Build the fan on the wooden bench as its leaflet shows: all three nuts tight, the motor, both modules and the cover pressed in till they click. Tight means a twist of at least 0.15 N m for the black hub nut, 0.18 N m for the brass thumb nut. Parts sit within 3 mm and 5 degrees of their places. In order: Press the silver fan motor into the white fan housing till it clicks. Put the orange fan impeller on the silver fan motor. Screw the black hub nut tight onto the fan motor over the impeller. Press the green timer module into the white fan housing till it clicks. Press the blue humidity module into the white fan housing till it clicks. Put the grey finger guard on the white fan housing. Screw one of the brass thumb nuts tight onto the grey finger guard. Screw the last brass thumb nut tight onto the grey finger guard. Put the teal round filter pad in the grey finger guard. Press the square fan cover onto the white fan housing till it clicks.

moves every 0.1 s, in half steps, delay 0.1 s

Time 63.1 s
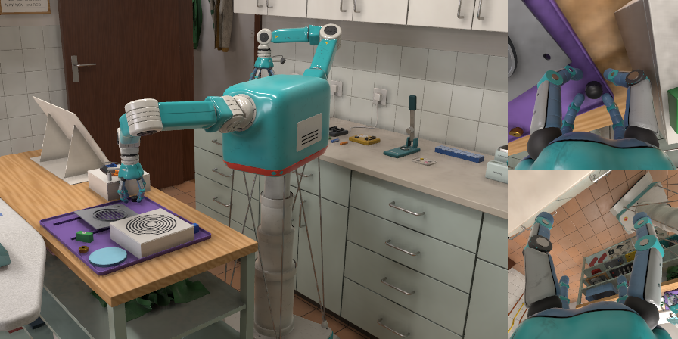C518 R511602864499600500446500416126t500427623i572500623m500572623r428500623e583549852 L397670684500600501419500558045t500529623i528500623m500471623r471500623e422586624

hold
Lt500496500i496500500m500504500r504500500
Lm500505500r505500500
Lt500495500i495500500
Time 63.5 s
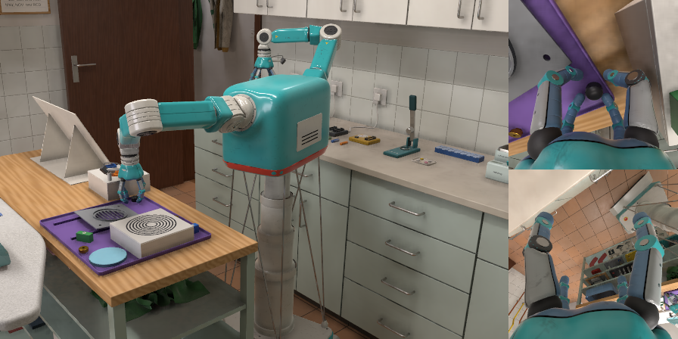C518 R511602864499600500446500416126t500427623i572500623m500572623r428500623e583549852 L396671684500600501419500558039t500526623i526500623m500474623r474500623e422586624

Lt500495500i496500500m500505500r505500500
Lt500501500i496500500m500505500r505500500
Lt500501500i495500500m500505500r505500500
Lm500505500r505500500
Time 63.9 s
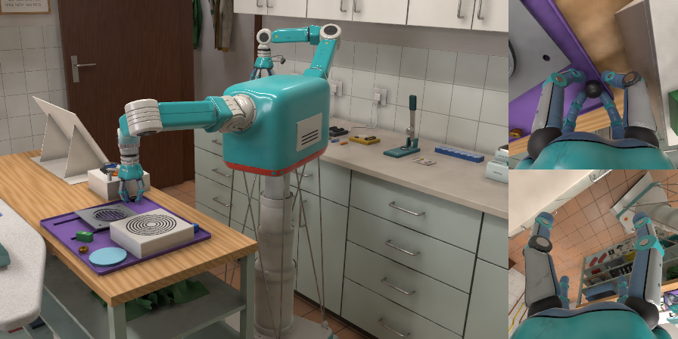C518 R511602864499600500446500416126t500427623i572500623m500572623r428500623e583549852 L396670684500600501419500558033t500526623i521500623m500479623r479500623e422586624

Li495500500m500505500r505500500
Li495500500m500505500r505500500
Li495500500m500505500r505500500
Lt500496499i496500498m500504498r504500498
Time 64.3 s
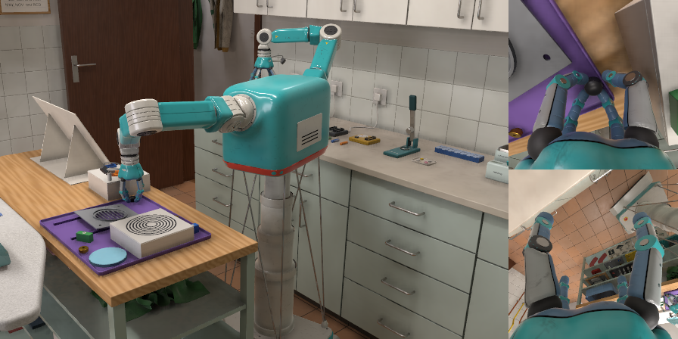C518 R511602864499600500446500416126t500427623i572500623m500572623r428500623e583549852 L396670684500600501419500558030t500526623i518500624m500483624r482500624e422586624

Lt500491497i489500494m500510494r511500494
Lt500487495i483500490m500517490r517500490
Lt500488495i482500490m500517491r519500490
L504496498m500516492
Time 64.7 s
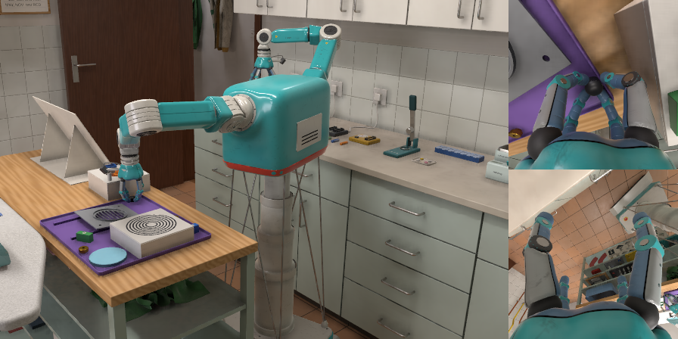C518 R511602864499600500446500416126t500427623i572500623m500572623r428500623e583549852 L396671684500600501419500558024t500522623i517500623m500485622r484500623e422586624

Lr518500491
hold
hold
L500490498
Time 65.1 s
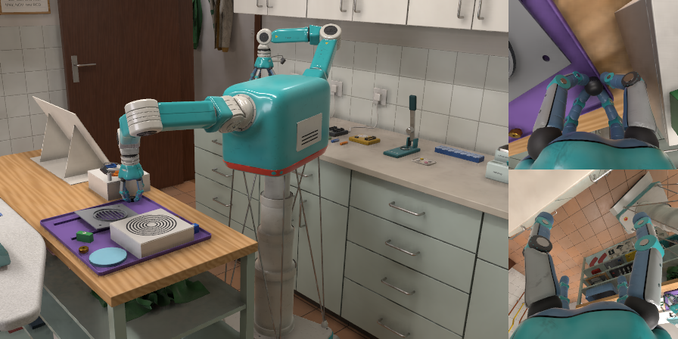C518 R511602864499600500446500416126t500427623i572500623m500572623r428500623e583549852 L397671684500600501419500558024t500522623i517500623m500485622r484500623e422586624

L502482498
L500472500m500515492
L500464500
L502462500500494500500t500494497i482499490m500516491r519499489
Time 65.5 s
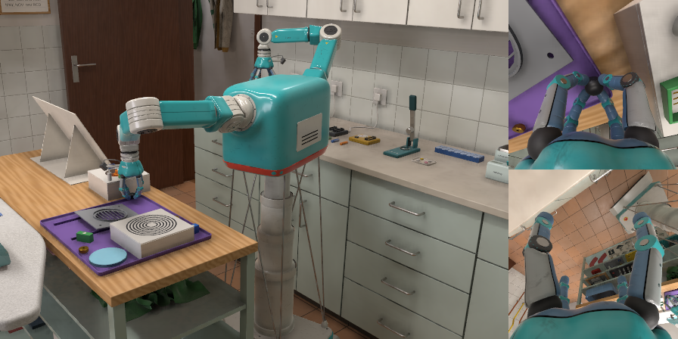C518 R511602864499600500446500416126t500427623i572500623m500572623r428500623e583549852 L396666684500600501418500558020t500519621i517500623m500485622r484500623e423583623

L502458500500486500500i482499490r519499489
L500454502500474500500i482499491r518499490
L498448500500458500500i483499491r517499491
L495444508500446500500i483498491r517498491
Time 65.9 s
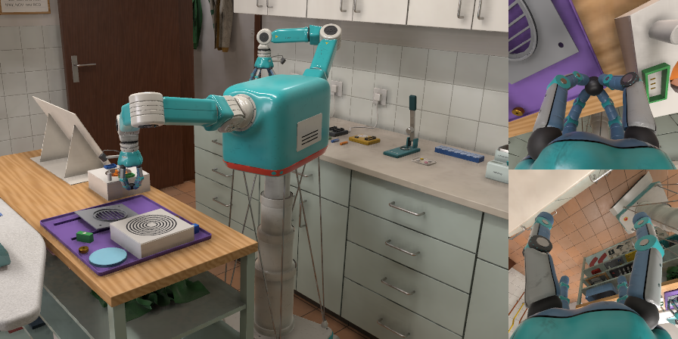C518 R511602864499600500446500416126t500427623i572500623m500572623r428500623e583549852 L396656684500600501408500540020t500519621i517500623m500485622r484500623e425579622

L489444519500440500500i482498491r518498491
L480450532500436500500i482498490r518498490
L473462544500434498500i482498490r518498490e466514529
L468472553500434498500i482498491r518498490
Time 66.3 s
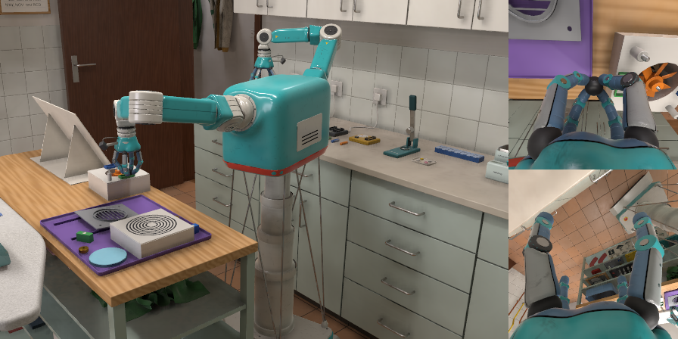C518 R511602864499600500446500416126t500427623i572500623m500572623r428500623e583549852 L392646691500600501400500493020t500519621i517500622m500485622r484500623e421580626

L468478555500434500500i482497491r518497490
L468484555500432502500i482497491r518497490
L466490555500432502500i482497490r518497490
L466496555500434500500t500495498i482497490r518497490
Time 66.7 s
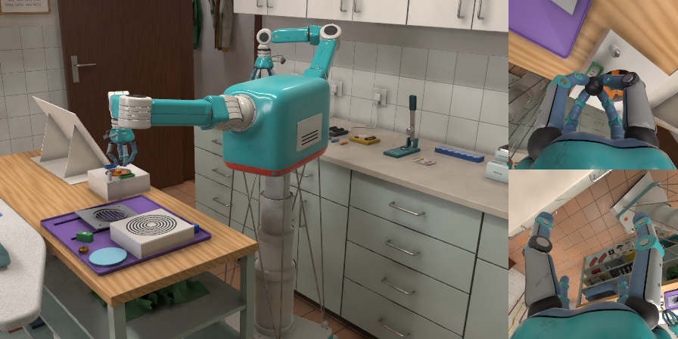C518 R511602864499600500446500416126t500427623i572500623m500572623r428500623e583549852 L385643703500600501417500445020t500519621i517500623m500485622r484500623e412585636

L468498555500436500500i482497490r518497490
L473496544500450500500i482496491r518496490
L482496529500468500500i482496491r518496490
L491496517500484500500i482496491r518496490
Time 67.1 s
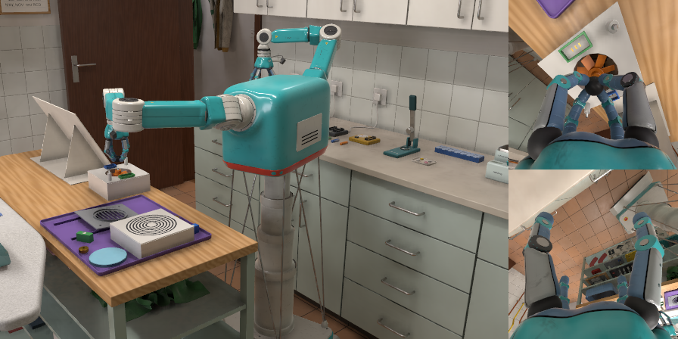C518 R511602864499600500446500416126t500427623i572500623m500572623r428500623e583549852 L379643713501600501443501418020t500519621i517500623m500485622r484500623e406589646

L495496510500494502500i482496490r518496490
Li481496490r518496490
L500498502i481496490r519496490
Li482496490r518496490
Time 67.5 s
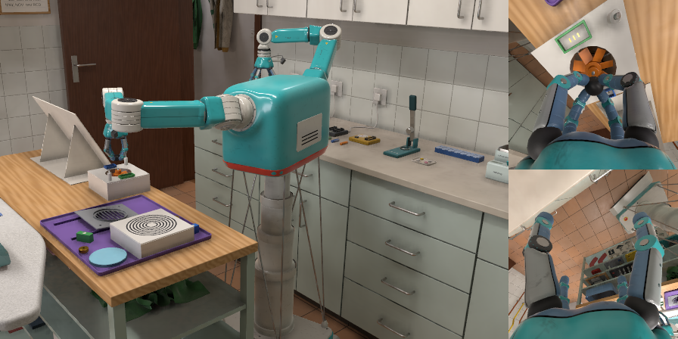C518 R511602864499600500446500416126t500427623i572500623m500572623r428500623e583549852 L378643714500600501445501416020t500519621i517500623m500485622r484500623e405590647

Lt500495498i482496490r518496490
Li482496490r518496490
Li482495490m500517491r518496490
Li482495490r518495490
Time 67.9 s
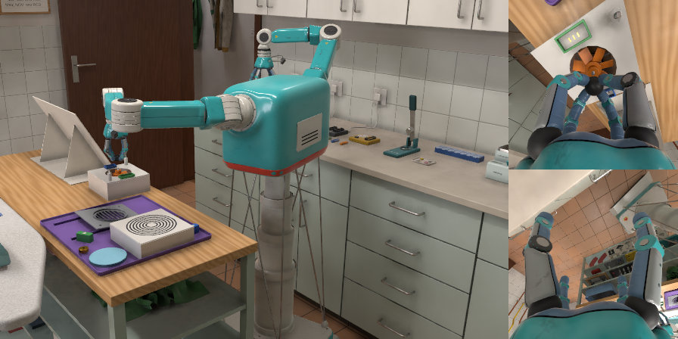C518 R511602864499600500446500416126t500427623i572500623m500572623r428500623e583549852 L378643714500600501445501416020t500519621i517500622m500486622r484500623e405590647

Li482495490r518495489
Lt500496498i482495490r518495489
Li482495490m500516491r518495490
L502502500i482495490r518495490
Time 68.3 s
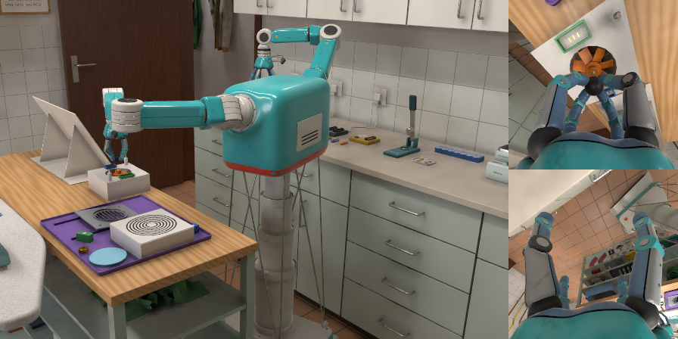C518 R511602864499600500446500416126t500427623i572500623m500572623r428500623e583549852 L378643714500600501445501416020t500520621i517500622m500486622r484500622e405590647

L502514504i482495490r518495490
L502526504498500498500i482495490r518495490
L502532502i482495490r518495490
L502530500500500500500i482495490r518495490
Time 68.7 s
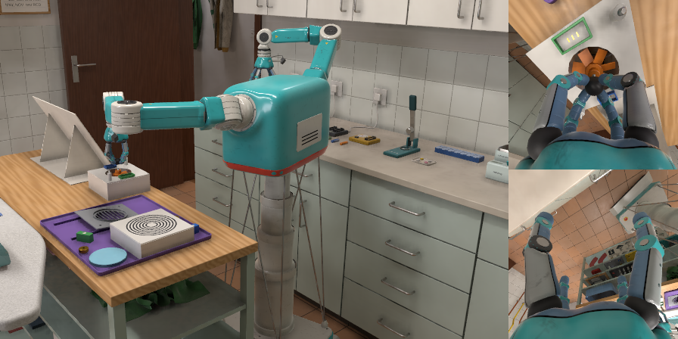C518 R511602864499600500446500416126t500427623i572500623m500572623r428500623e583549852 L378649715501600500445500416021t500520621i517500622m500486622r484500622e405592648

L502520500i482495490r518495490
L502508500i482495490r518495490
L502504500t500496499i482494490r518494490
L502502498500524500500i482494490m500517491r518494490
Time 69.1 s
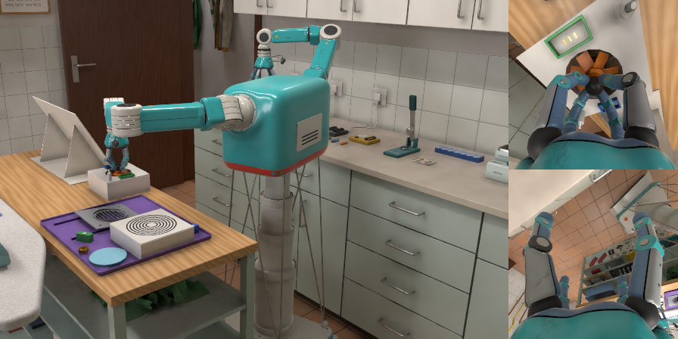C518 R511602864499600500446500416126t500427623i572500623m500572623r428500623e583549852 L378653715500600500445500416021t500520621i517500622m500486622r484500622e405594648

L502498498500566500500i482494490r518494490e500496500
L502498498500594500500i482494490m500516491r518494490
L502498498500604500500i482494490r518494490
L502498498502606500500i482494490r518494490
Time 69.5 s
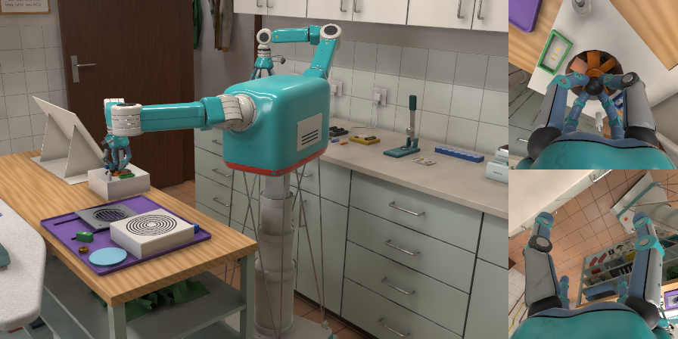C518 R511602864499600500446500416126t500427623i572500623m500572623r428500623e583549852 L378653715500600500407500464020t500519622i517500622m500486622r484500622e405593648

L502498498500606498500t500497499i482494490r518494490
L500498498500604500500i482494490r518494490
L500500498500604500500i482494490m500517491r518494490
L500498498500606500500i482494490m501516492r518494490
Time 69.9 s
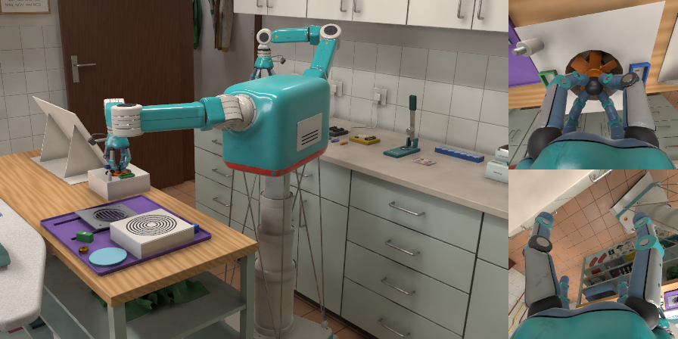C518 R511602864499600500446500416126t500427623i572500623m500572623r428500623e583549852 L378653714500600500406500533021t500520622i517500622m500486622r484500622e405594648

L500498498500606498500i482494490m501516491r518494490
L498498498500604498500i482494490r518494490e500496500
L498500498500604500500i482494490r518494490
L498498498502606500500i482494490r518494490
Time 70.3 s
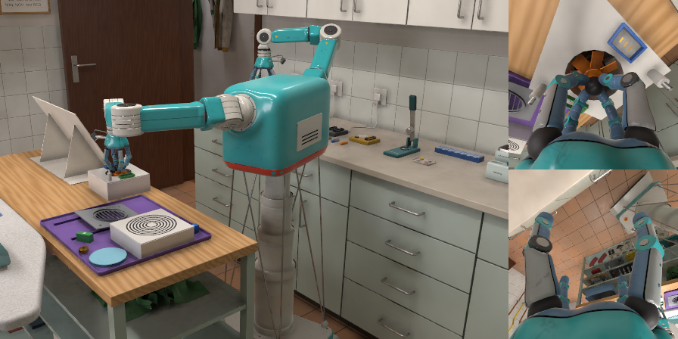C518 R511602864499600500446500416126t500427623i572500623m500572623r428500623e583549852 L378653714500600500467500594021t500520622i517500622m500486622r484500622e405593648

L498498498502606498500i482494490r518494490
L498500500500604500500i482494490r518494490
L498498500500604500500i482494490r518494490
L498498500500606500500i482494490r518494490
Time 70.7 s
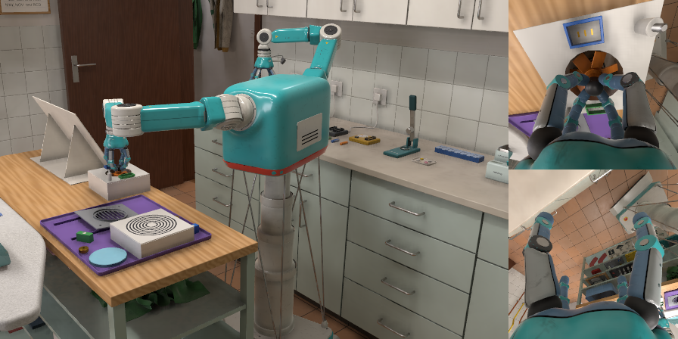C518 R511602864499600500446500416126t500427623i572500623m500572623r428500623e583549852 L378653714500600500545500589021t500520622i517500622m500486622r484500622e405594648

L498500500500606500500i482494490r518494490
L500498502500604500500i482494490r518494490
L500498502500604500500i482494490r518494490
L500500502500606500500i482494490m501515492r518494490
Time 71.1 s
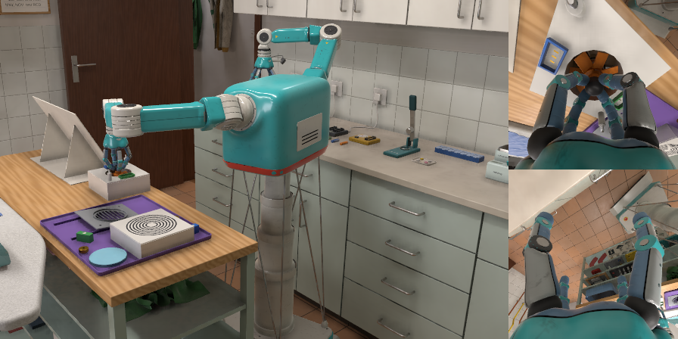C518 R511602864499600500446500416126t500427623i572500623m500572623r428500623e583549852 L377653714500600500595500530021t500520622i517500622m500486622r484500622e405594648

L500498502500606500500i482494490r518494490e498492502
L500498502500606498500i483494490r518494490
L502498502500604498500i483494490m501517491r518494490
L502500502500604500500t500498499i491497496m500509496r509497496
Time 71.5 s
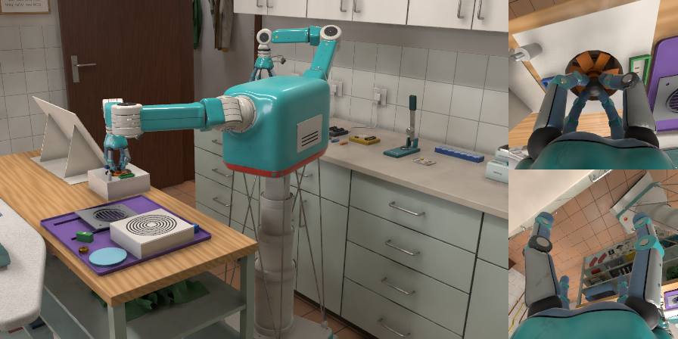C518 R511602864499600500446499416126t500427623i572500623m500572623r428500623e583550852 L377653715500600500592500461021t500520622i517500622m500486622r484500622e405593648

L502500502500606500500t500499500i499500500m500501500r501500500
L502498500500582500500t500502500i501500500m500499500r499500500
L502500500500538500500t500503500i502500500m500498500r498500500
Li502500500
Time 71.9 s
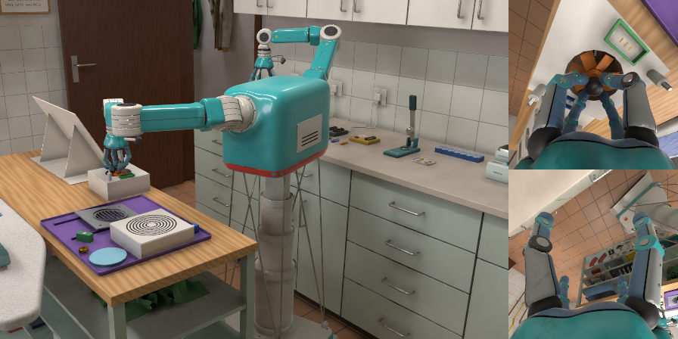C518 R511602864499600500446500416126t500427623i572500623m500572623r428500623e583550852 L377653715500600500548500412025t500522622i519500622m500484622r482500623e405594648

Lm500499500r499500500
Lt500498500
L500494500500476500500
L500494500500432500500
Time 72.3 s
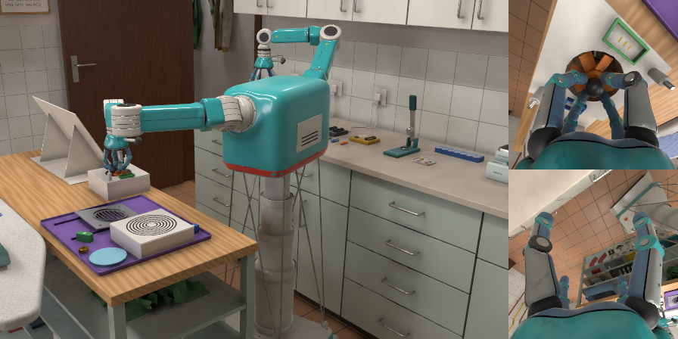C518 R511602864499600500446500416126t500427623i572500623m500572623r428500623e582550852 L378653715500600500550500414025t500522622i520500623m500483622r481500623e404594648

L502494498500400500500i501500500m500498500r499500500
L502494498500392500500
L502492498500390502500
L502494498500390502500t500501500i502500500m500497500r498500500
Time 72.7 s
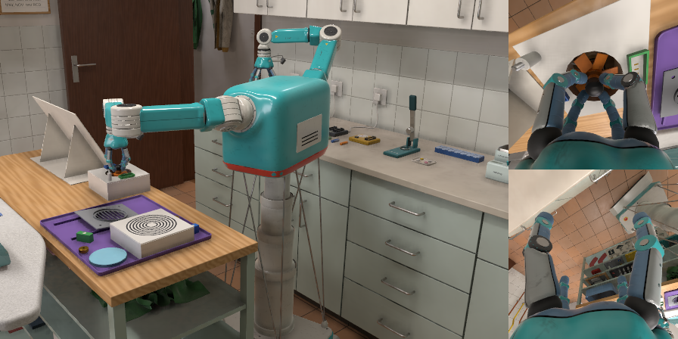C518 R511602864499600500446500416126t500427623i572500623m500572623r428500623e582550852 L378653715500600500598500480026t500521622i521500623m500481622r480500623e405594648

L502494498500390500500m500497500r498500500e500490500
L502494498500390500500m500497500r498500500
L500494500500392502500t500501501i501500500m500497500r498500500
L502496500500390500500t500502501i501500500
